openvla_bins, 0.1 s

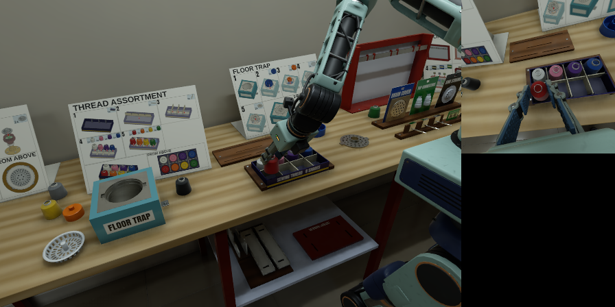R 127 9 804, -20 40 89, 90 -29 33, 39. Base. Camera 1339, -8 -85 -52

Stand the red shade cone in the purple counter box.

128 133 131 128 128 128 55 128 128 128
